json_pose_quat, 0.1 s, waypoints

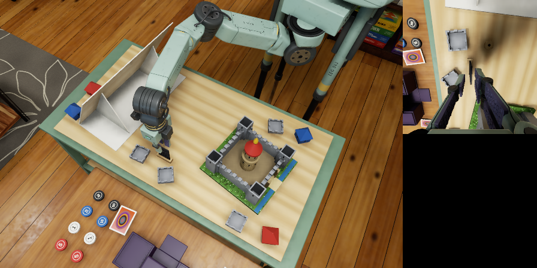R 803 -161 115, 0 0 -100, -99 -13 0, 20. Base. Camera 1064 208 985, -38 -29 -88, -61 79 0
{"arm": {"position": [0.803, -0.161, 0.115], "rotation": [0.001, -0.753, 0.658, -0.001], "gripper": 0.020}, "base": [0.000, 0.000, 0.000]}

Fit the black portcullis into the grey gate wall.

{"arm": {"position": [0.803, -0.161, 0.112], "rotation": [0.000, -0.756, 0.655, 0.000]}}
